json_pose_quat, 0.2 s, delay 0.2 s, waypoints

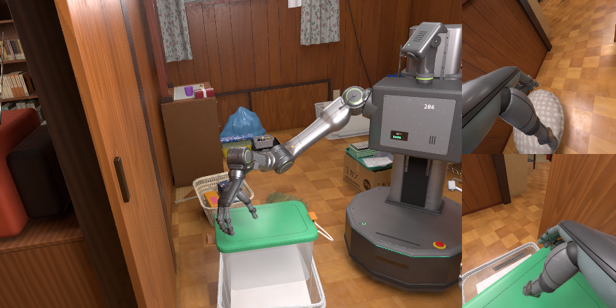R 801 -413 564, 1 42 -91, 96 -26 -10, 98, tips 17 -2 148, 25 113 149, 4 113 149, -15 114 145, -32 112 128. L 729 265 612, 0 0 -100, -100 0 0, 114, tips 18 13 147, 25 -124 148, 5 -125 149, -15 -125 145, -33 -123 122. Camera 1636 245 1311, -71 -58 -40, -60 80 -9
{"right": {"position": [0.801, -0.413, 0.564], "rotation": [0.168, -0.781, -0.586, -0.136], "gripper": 0.098, "thumb": [0.017, -0.002, 0.148], "index": [0.025, 0.113, 0.149], "middle": [0.004, 0.113, 0.149], "ring": [-0.015, 0.114, 0.145], "little": [-0.032, 0.112, 0.128]}, "left": {"position": [0.729, 0.265, 0.612], "rotation": [0.000, 0.707, -0.707, -0.001], "gripper": 0.114, "thumb": [0.018, 0.013, 0.147], "index": [0.025, -0.124, 0.148], "middle": [0.005, -0.125, 0.149], "ring": [-0.015, -0.125, 0.145], "little": [-0.033, -0.123, 0.122]}}

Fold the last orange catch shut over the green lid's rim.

{"right": {"position": [0.823, -0.509, 0.544], "rotation": [0.254, -0.865, -0.399, -0.165], "gripper": 0.105, "thumb": [0.018, -0.006, 0.148], "index": [0.025, 0.117, 0.149], "middle": [0.004, 0.117, 0.149], "ring": [-0.015, 0.118, 0.145], "little": [-0.033, 0.117, 0.126]}, "left": {"position": [0.728, 0.265, 0.612]}}
